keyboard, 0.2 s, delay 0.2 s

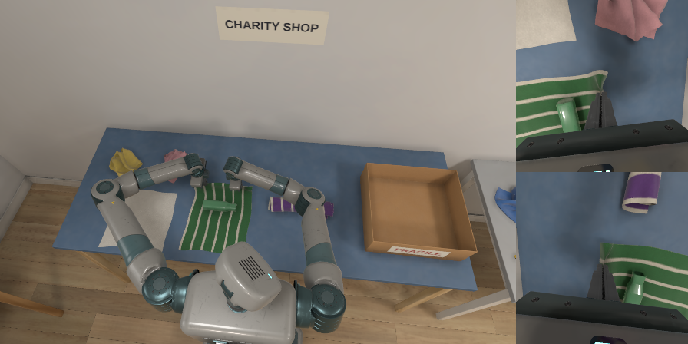R -113 1345 766, 2 98 21, -11 22 -97, 2. L -285 1346 784, 2 98 21, 10 -21 97, 2. Base. Camera 2245, -1 85 53, 100 2 0

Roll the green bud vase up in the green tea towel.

R> a2 r6 s16 i4 x1 L> a2 r6 s15 i4
